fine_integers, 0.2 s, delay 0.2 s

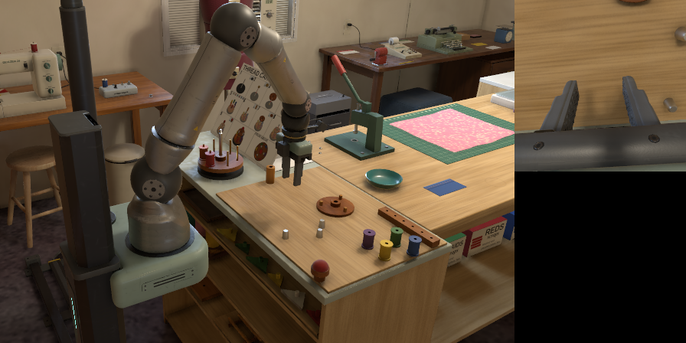R 459 51 116, 0 1 -100, 1 -100 -1, 45. Base. Camera -342 -1039 786, 48 76 -44, 85 -52 3
45859,5097,11636,-31335,-99,-8,4452,0,0,0

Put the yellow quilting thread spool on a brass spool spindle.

48290,-4820,11250,-31370,-80,-17,4452,-4,23,0
